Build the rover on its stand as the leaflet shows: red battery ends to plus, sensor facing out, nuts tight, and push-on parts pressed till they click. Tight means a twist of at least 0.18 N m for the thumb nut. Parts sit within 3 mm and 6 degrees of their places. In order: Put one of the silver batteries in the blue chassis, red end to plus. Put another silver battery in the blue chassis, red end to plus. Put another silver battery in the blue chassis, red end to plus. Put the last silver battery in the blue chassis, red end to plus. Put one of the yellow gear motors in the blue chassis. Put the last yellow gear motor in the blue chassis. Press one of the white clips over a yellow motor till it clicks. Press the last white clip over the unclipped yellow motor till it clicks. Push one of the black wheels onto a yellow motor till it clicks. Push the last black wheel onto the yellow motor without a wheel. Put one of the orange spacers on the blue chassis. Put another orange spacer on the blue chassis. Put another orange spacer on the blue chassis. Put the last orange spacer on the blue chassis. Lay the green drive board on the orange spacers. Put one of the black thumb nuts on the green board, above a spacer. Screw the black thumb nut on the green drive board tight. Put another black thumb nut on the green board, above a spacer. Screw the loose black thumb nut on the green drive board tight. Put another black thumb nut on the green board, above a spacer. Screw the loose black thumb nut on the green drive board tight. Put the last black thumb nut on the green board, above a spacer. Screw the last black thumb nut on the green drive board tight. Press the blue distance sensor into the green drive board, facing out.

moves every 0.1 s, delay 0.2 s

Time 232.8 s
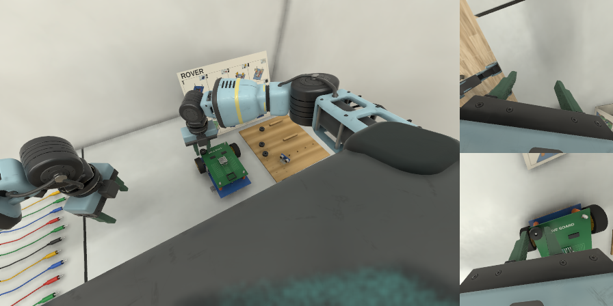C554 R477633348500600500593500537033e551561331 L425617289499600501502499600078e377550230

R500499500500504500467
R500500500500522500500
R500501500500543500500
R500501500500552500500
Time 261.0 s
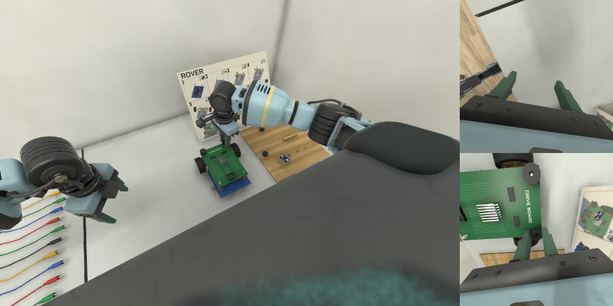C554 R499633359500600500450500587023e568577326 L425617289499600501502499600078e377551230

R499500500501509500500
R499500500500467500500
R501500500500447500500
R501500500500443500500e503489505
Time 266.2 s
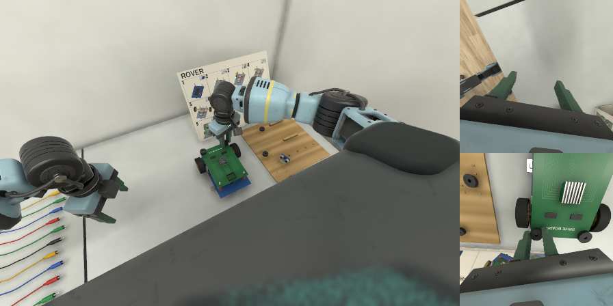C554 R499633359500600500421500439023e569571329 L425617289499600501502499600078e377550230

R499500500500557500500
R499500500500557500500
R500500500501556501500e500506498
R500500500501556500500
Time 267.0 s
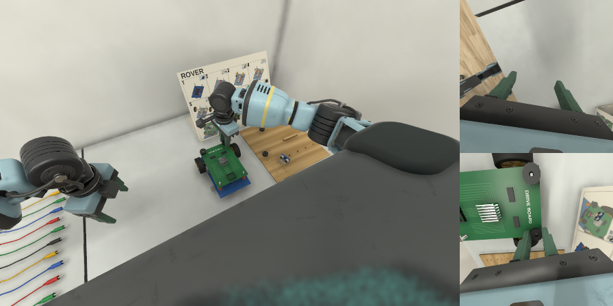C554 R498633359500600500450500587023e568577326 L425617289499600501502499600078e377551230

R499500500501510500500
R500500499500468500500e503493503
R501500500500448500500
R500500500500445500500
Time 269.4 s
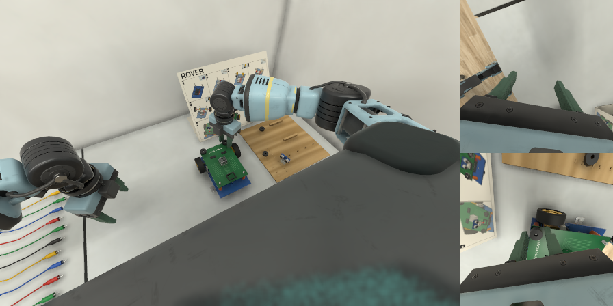C554 R499633359500600500582500443033e569565331 L425617289499600501502499600078e377551230

R500500500500468500500
R500500500500489500500
hold
hold
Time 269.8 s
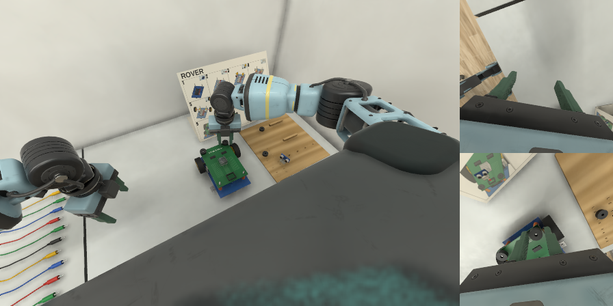C554 R499633360500600500600500508033e569564331 L425617289499600501502499600078e377551230

R500500500500522500467e500499501
R500501500500543500500
R500501500500550500500
R500500500500551500500
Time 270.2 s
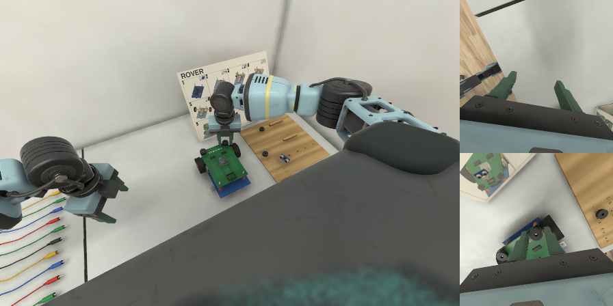C554 R499633359500600500600500496032e569564331 L425617289499600501502499600078e377551230

R500500500500551500500e500503499
R500500500500551500500
R501500500500551500500
R501500500500551500500
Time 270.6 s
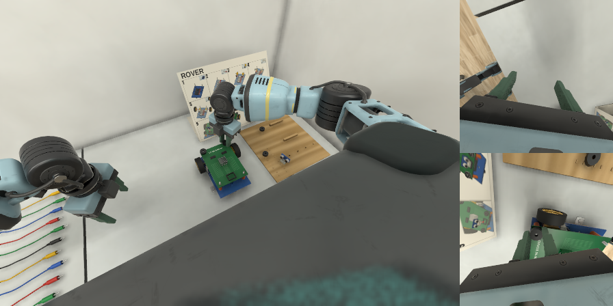C554 R498633359500600500570500428023e569566330 L425617289499600501502499600078e377550230

R501500500500551500500e501503499
R500500499500551500500
R500500499500551500500
R500500499500551500500
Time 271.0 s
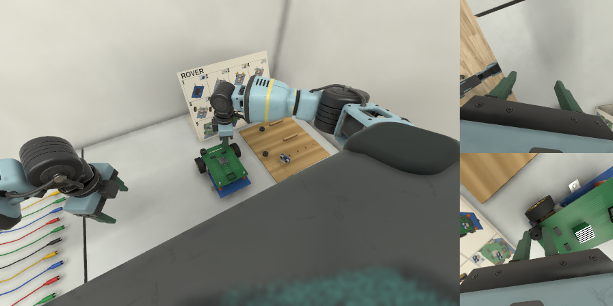C554 R499633359500600500500500400023e569568330 L425617289499600501502499600078e377550230

R500500499500550500500e500503498
R500500499500549500500
R500500499500540500500
R500500499500530500500
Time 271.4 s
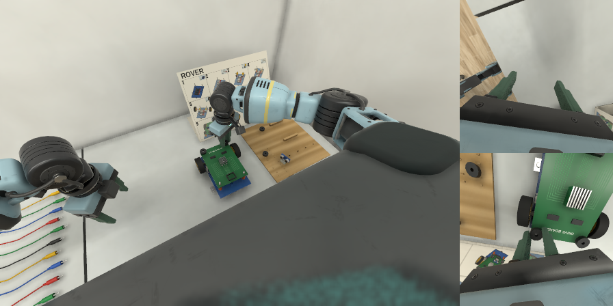C554 R498633359500600500430500428023e569570329 L425617289499600501502499600078e377550230

R500500499500526500500
R500500499500526500500
R500500499500525500500
R500500499500525500500e500500500
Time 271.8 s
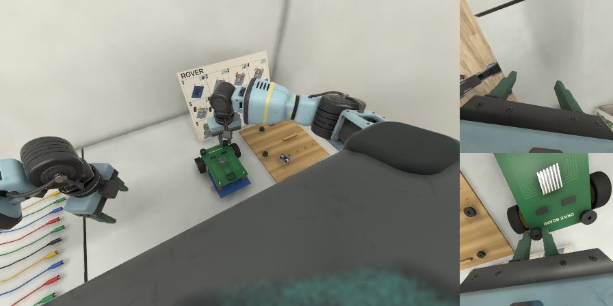C554 R498633359500600500404500472023e569572328 L425617289499600501502499600078e377551230

R500500499500525500500
R499500499500525501500
R499500499500525501500
R499500499500525500500
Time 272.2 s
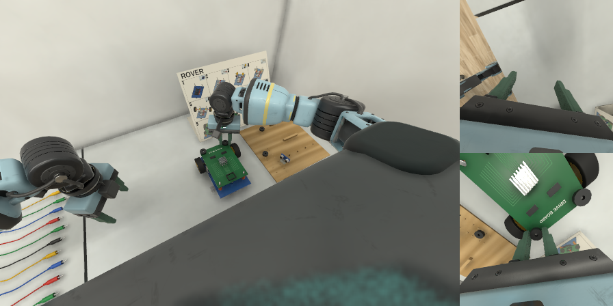C554 R499633359500600500401500511023e569573328 L425617289499600501502499600078e377551230

R499500499500525500500
R499500499500525501500
R499500499500525501500
R499500499500525501500e500501500
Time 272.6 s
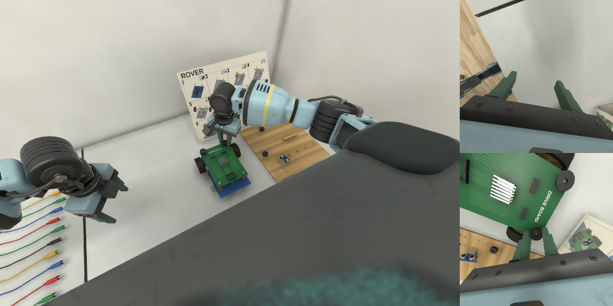C554 R498633359500600500412500547023e569575327 L425617289499600501502499600078e377551230

R499500499500525500500
R499500500500525500500
R500500500500525501500
R500500500500525501500
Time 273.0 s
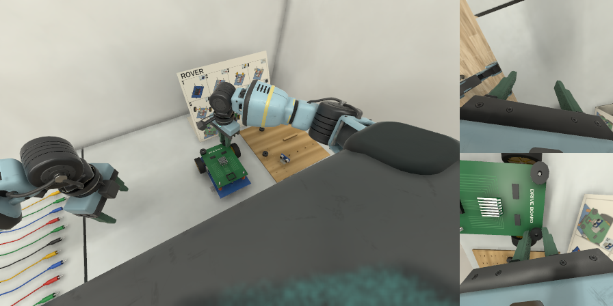C554 R498633359500600500436500577023e568576327 L425617289499600501502499600078e377551230

R499499500500525500500
R499499500500525500500
R499499500500525500500e500502499
R499499500500525501500
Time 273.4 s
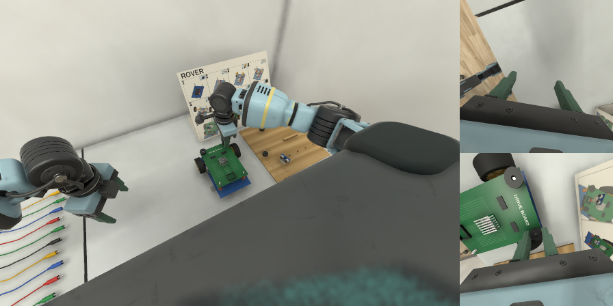C554 R498633359500600500469500595023e568578326 L425617289499600501502499600078e377551230

R499499500500519501500
R499499500500512500500
R500500500500495500500
hold
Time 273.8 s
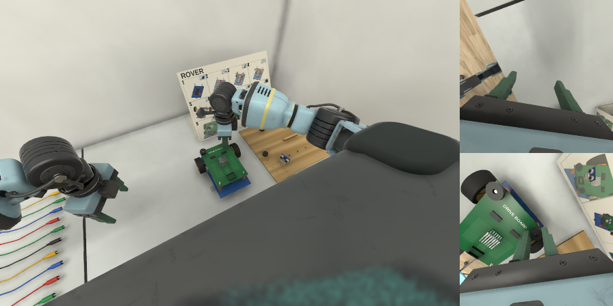C554 R499633359500600500501500600023e568579325 L425617289499600501502499600078e377550230

R501500500500497500500
hold
hold
R500500500500500500510
R500499500500497500500
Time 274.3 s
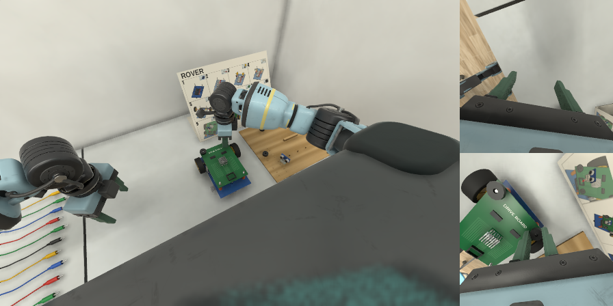C554 R499633359500600500498500600023e568579325 L425617289499600501502499600078e377550230

R500499500500480500500
R500500500500463499500
R500500500500456499500
R500499500500454500500e503491504
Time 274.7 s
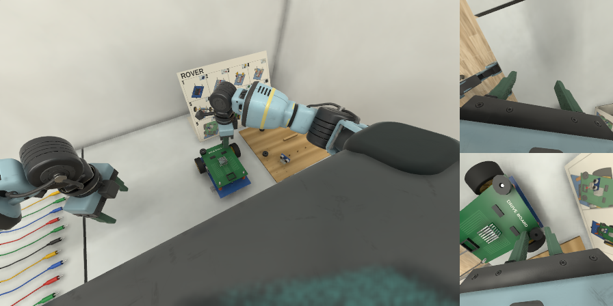C554 R499633359500600500477500597033e568579325 L425617289499600501502499600078e377550230

R501500500500454500500
R501500500500457500467
R500500499499473500500
R500500500
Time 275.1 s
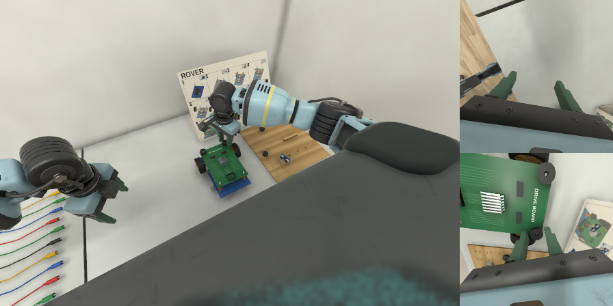C554 R499633359500600500421500561033e569576327 L425617289499600501502499600078e377550230

R500500499500499500500
hold
R500500499500505500500
R500500499500509500500
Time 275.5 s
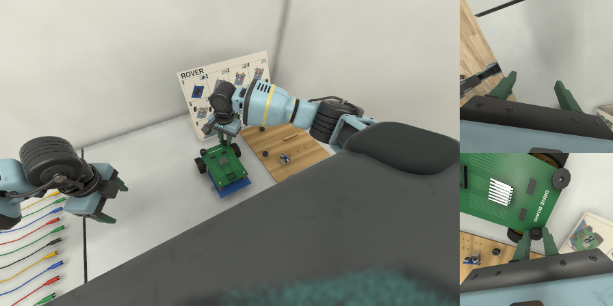C554 R499633359500600500412500548024e569575327 L425617289499600501502499600078e377550230

R500500500500511500500
R501500500500510500500
hold
hold
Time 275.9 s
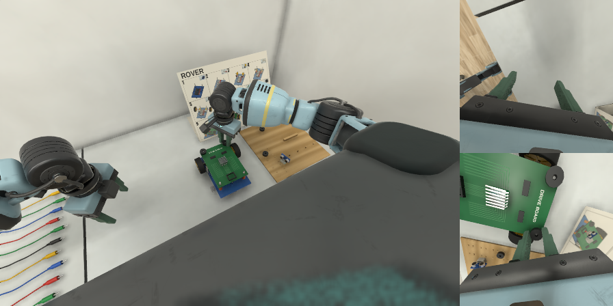C554 R498633359500600500419500559023e569576327 L425617289499600501502499600078e377550230

hold
R500500500500505500500
R500500500500510500500
R500500500500511500500e499499501
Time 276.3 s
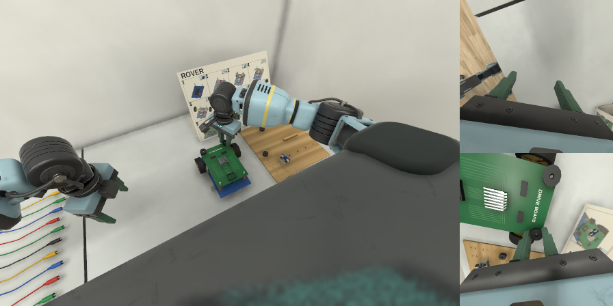C554 R499633359500600500421500561023e569576327 L425617289499600501502499600078e377550230

R500500500500510500500
R500500500500507500500
hold
hold
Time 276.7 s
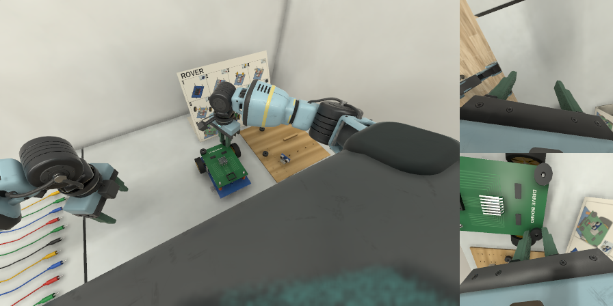C554 R499633359500600500430500571023e569576327 L425617289499600501502499600078e377550230

R500500500500502500510
hold
hold
R500500500500500500500
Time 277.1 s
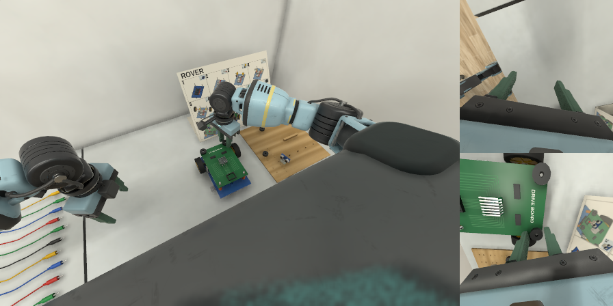C554 R499633359500600500431500572033e569576327 L425617289499600501502499600078e377550230

R501499500
R503489500
R507480500500497500500
R517483500500483500500
R529492500499468500503
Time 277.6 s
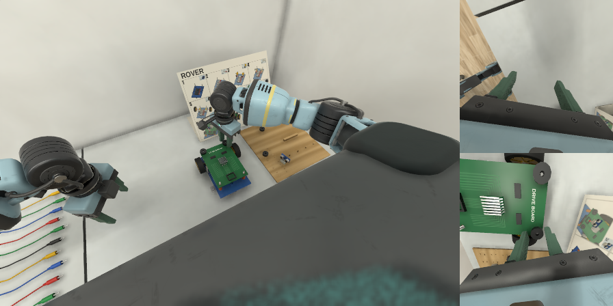C554 R499631359500600500431500573033e570575327 L425617289499600501502499600078e377550230

R541500499499457500500
R548505498500450500500e544488493
R551507498499448500500e545486491
R550507499499449499503
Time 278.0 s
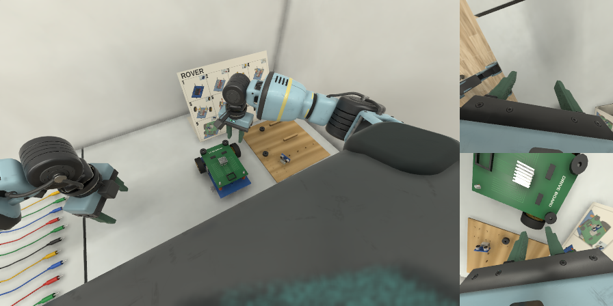C554 R511627359500600500407500538036e581572326 L425617289499600501502499600078e377550230

R544508498499451499500
R537507498500455500500
R529511499500468500500
R522515499499483500500
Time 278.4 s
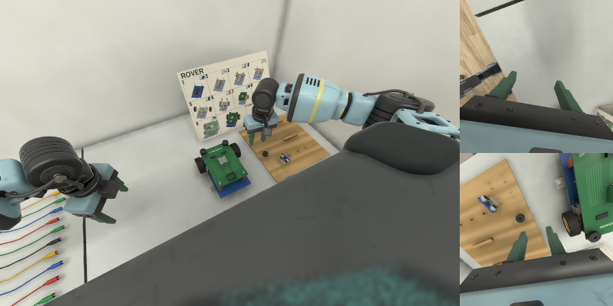C554 R532630358500600500407500463039e599566322 L425617289499600501502499600078e377550230

R512516500
R504514500500499500500
R500511500
R499507500
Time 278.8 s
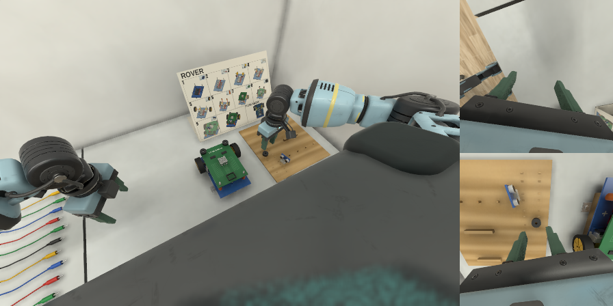C554 R542635358500600499423499436039e606566318 L425617289499600501502499600078e377550230

R500505500
R500503500
hold
hold
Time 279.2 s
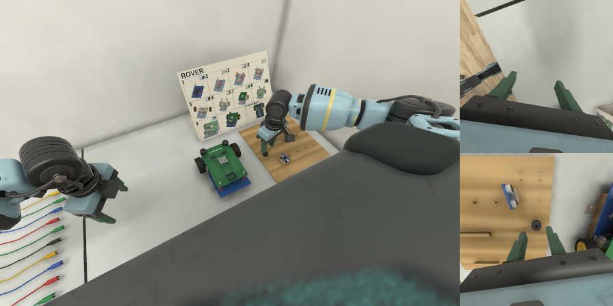C554 R542639358500600499423499436039e606567318 L425617289499600501502499600078e377550230

R500511500
R500521500
R500521500
R500514500
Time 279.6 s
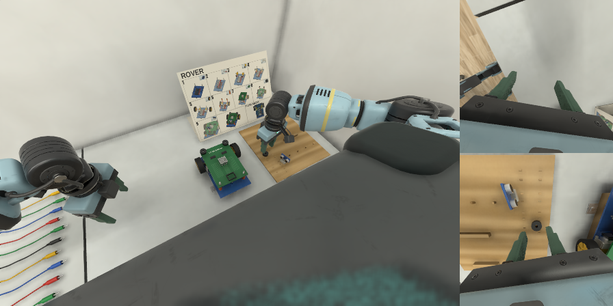C554 R542641358500600499423499436039e605568318 L425617289499600501502499600078e377550230

R500510499
R500507500
R500505500
R500503500
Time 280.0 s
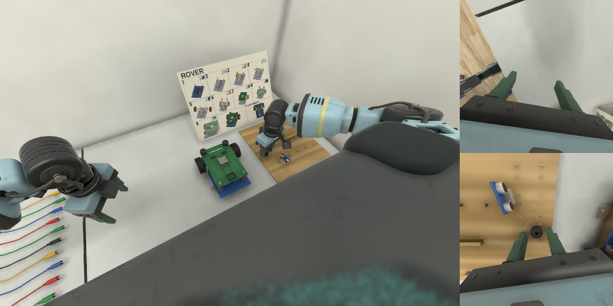C554 R542648358500600499423499436039e604571318 L425617289499600501502499600078e377550230

hold
hold
R500500500500500500461
hold
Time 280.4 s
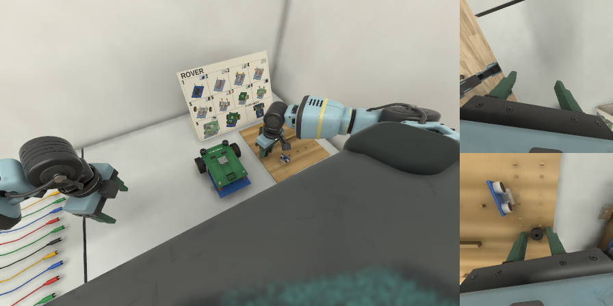C554 R542650358500600499423499436039e603572317 L425617289499600501502499600078e377550230

hold
hold
R500498500
R500488500e502492502
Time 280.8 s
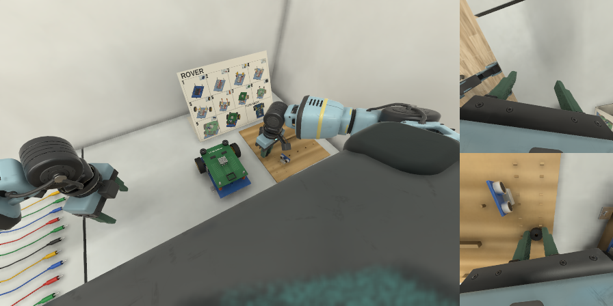C554 R542650358500600499423499436023e603572317 L425617289499600501502499600078e377550230

R499477499
R495470496500496500500
R490468491500489500500
R485473487500474500500
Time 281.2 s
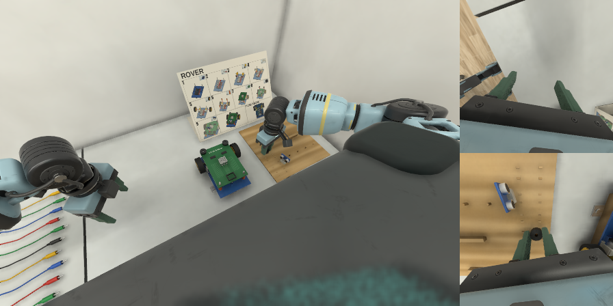C554 R541643358500600500424500435023e604569318 L425617289499600501502499600078e377550230

R482482484500460500500
R478488481499453500500
R475489478500451500500e488497508
R473490476500451500500e486497509
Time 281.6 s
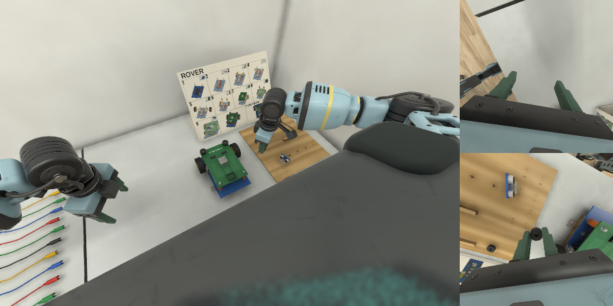C554 R535633352500600500460500408023e604566319 L425617289499600501502499600078e377550230

R474490476500451500500e485498508
R474491477500451500500e483499508
R474490477500451500500
R474491476500451500500
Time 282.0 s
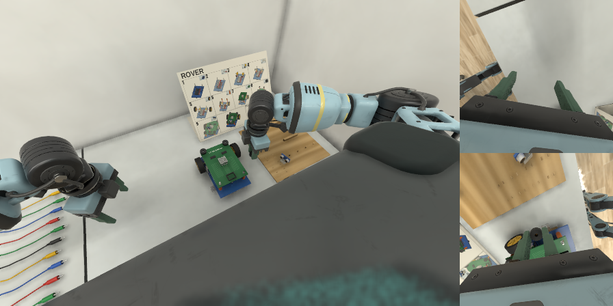C554 R523629341500600500534500406023e599565323 L425617289499600501502499600078e377551230

R474490476500451500500
R474490477500451500500
R474491477499451500500
R475491477499451500500e475495509
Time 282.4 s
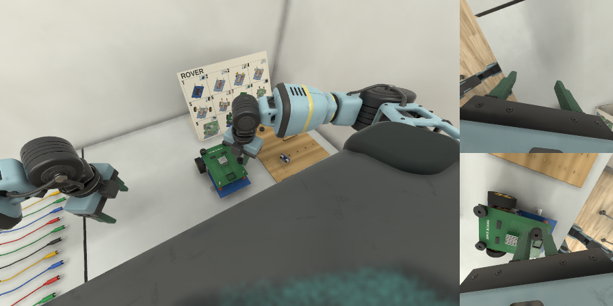C554 R512624331500600501589500454023e590565326 L425617289499600501502499600078e377551230

R476491478500451501500e475493508
R479493481500453501500
R482497484500458500500
R485503486500472500500
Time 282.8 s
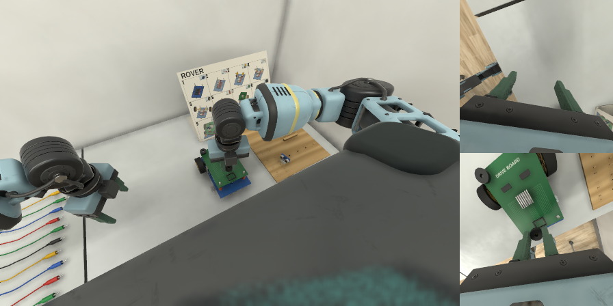C554 R501620321500600500596500526023e579563330 L425617289499600501502499600078e377551230

R488508489500485500500
R493511494500493501500
R498512498
R501510500
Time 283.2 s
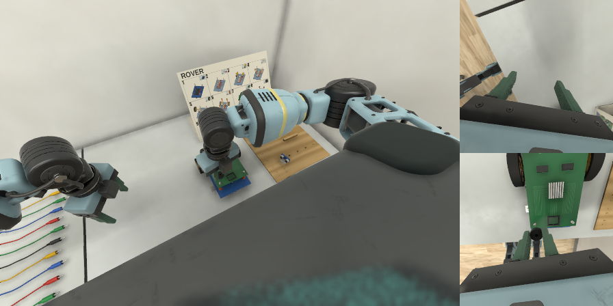C554 R495622316500600500580500560023e571564331 L425617289499600501502499600078e377550230

R500508500
R499504500
R500502500
R500501500
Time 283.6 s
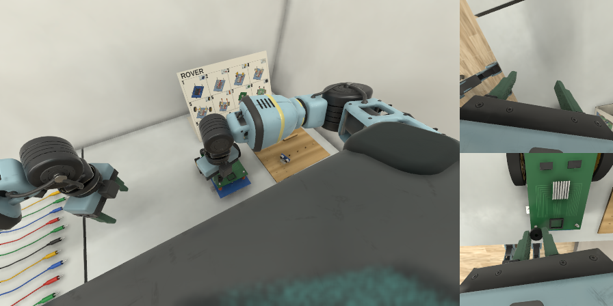C554 R495626316499600500580500560023e571566330 L425617289499600501502499600078e377550230

hold
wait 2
R500500500500500499500
hold
hold
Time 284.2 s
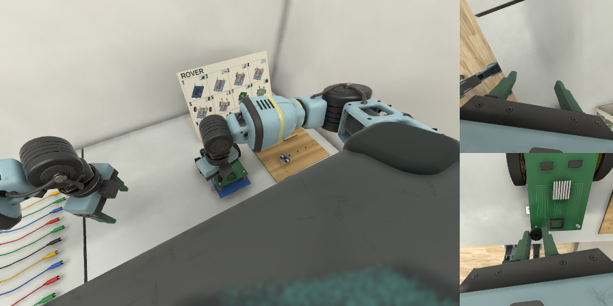C554 R495627316499600500580500560023e571566330 L425617289499600501502499600078e377550230

R500502500
R500505500
R500506500
R500505500
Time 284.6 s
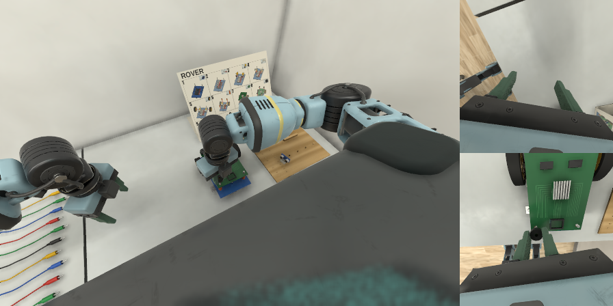C554 R495627316500600500580500560023e570566330 L425617289499600501502499600078e377550230

R500505500
R500505500
R500504500
R500504500
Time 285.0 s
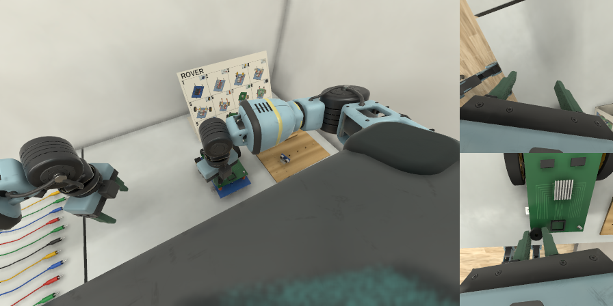C554 R495629316500600500580500560023e570567330 L425617289499600501502499600078e377550230

R500505500
R500505500
hold
hold
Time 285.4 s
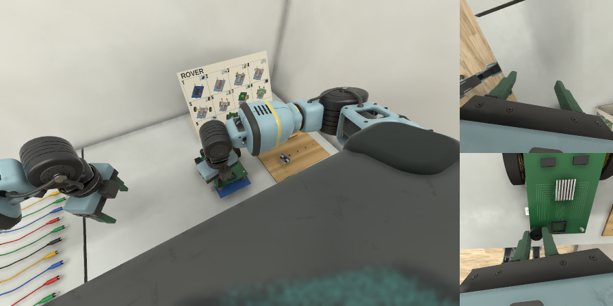C554 R494631316500600500580500560023e570568330 L425617289499600501502499600078e377550230

hold
hold
R500499500500523500500
R501499500500547500500
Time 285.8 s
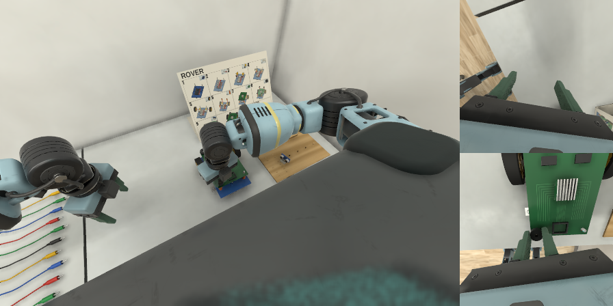C554 R495632316500600500580500560023e570569329 L425617289499600501502499600078e377550230

R501499500500555500500e501508497
R500499500500554500500
R500499500500554500500
R500499500500555500500
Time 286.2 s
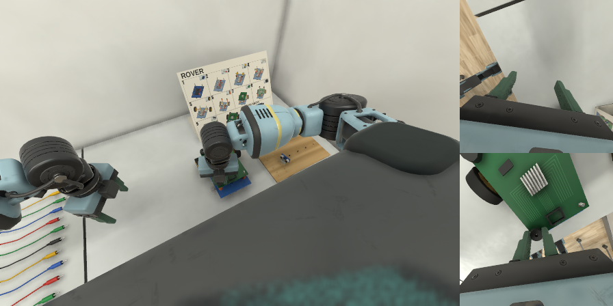C554 R495632316500600500600500499023e571572328 L425617289499600501502499600078e377550230

R500499500500555500500
R500499500500555500500
R500499500501555500500e500510495
R500499500501555500500
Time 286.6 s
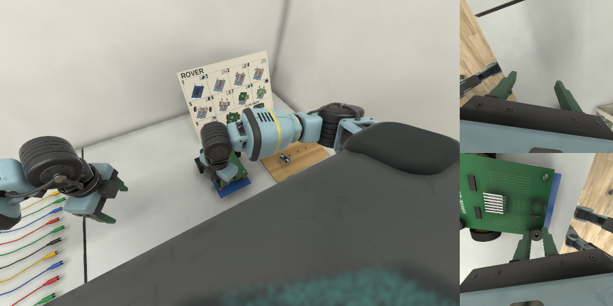C554 R495632316500600500567500426023e571577326 L425617289499600501502499600078e377550230

R500499500500555500500
R500499499500555500500
R500499499500555500500
R500499500500555500500e499511493
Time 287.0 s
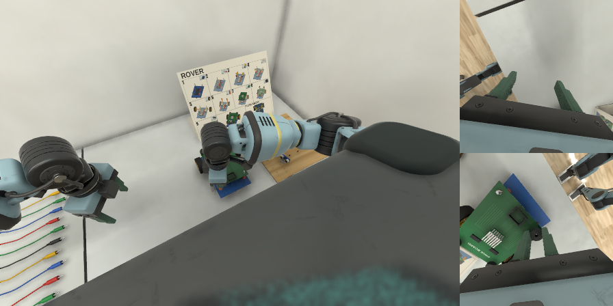C554 R495632316501600500490500400023e571582323 L425617289499600501502499600078e377550230

R500499500501555500500
R499499500501555500500
R499499499500555500500
R499499500500555501500
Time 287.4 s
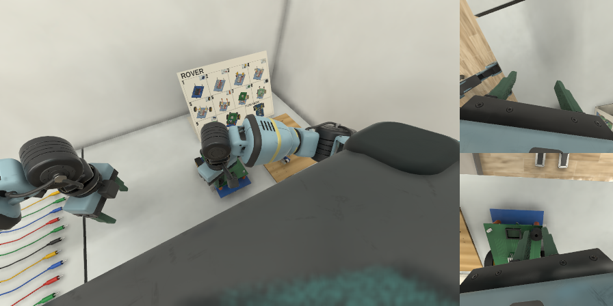C554 R495632315501600500420501440023e571588320 L425617289499600501502499600078e377550230

R500499500501555501500e498514489
R500499500501554500500
R499499500500554500500
R499499500500555501500
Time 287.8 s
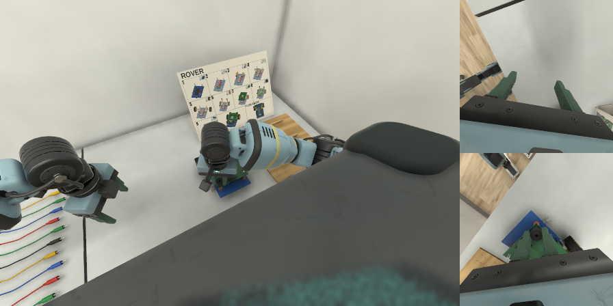C554 R495632315501600500402500519023e570595314 L425617289499600501502499600078e377550230

R499499500501555501500e494516484
R499499500501547500510
R499499500501508500500e504489511
R500499499500466500500e513461536
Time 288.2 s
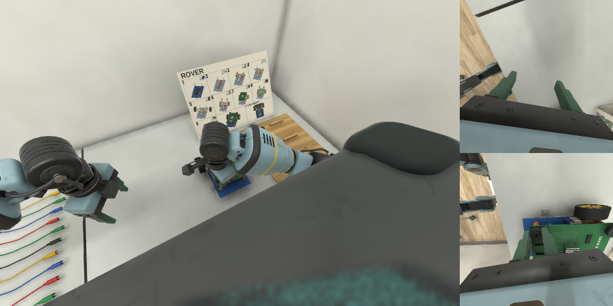C554 R495632315501600500447500585023e567602308 L425617289499600501502499600078e377550230

R502500501500447500500e513460534
R502501500499443500500
R501501499499443500500
R501500500499443500500
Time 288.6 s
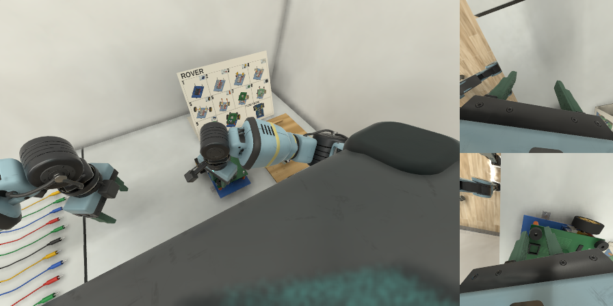C554 R494632315501600501414500551033e570592317 L425617289499600501502499600078e377550230

R501500500500444500500e502483511
R501500500500444500500
R501500500500444499500
R501500500500444499500
